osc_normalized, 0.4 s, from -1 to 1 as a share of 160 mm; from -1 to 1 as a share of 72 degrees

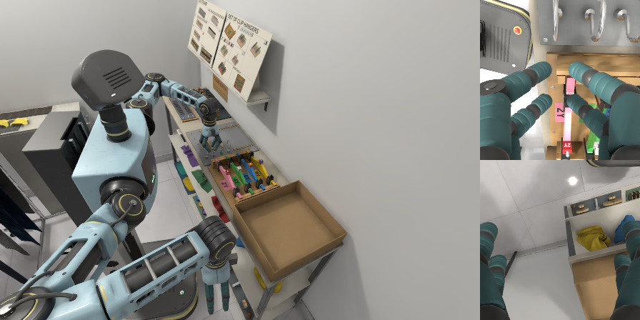R 290 -375 215, 0 0 -100, 0 100 0, 112, tips 19 -66 131, 19 66 131, -19 66 131, -19 -66 131. L 353 297 119, 1 -8 -100, 96 28 -1, 15, tips 19 15 131, 19 -15 131, -19 -16 131, -19 15 131. Base. Camera 260 -618 874, 20 71 -67, 98 -20 7

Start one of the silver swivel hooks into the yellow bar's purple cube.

[-0.001, 0.002, 0.001, 0.000, 0.000, 0.000, -1.00, 0.000, 0.000, 0.000, 0.000, 0.000, 0.000, 0.000, 0.000, 0.000, 0.000, 0.000, 0.000, -0.092, 0.211, -0.090, 0.034, 0.005, -0.008, 0.73, 0.000, 0.000, 0.000, 0.000, 0.000, 0.000, 0.000, 0.000, 0.000, 0.000, 0.000, 0.000, 0.000, 0.000, 0.000]
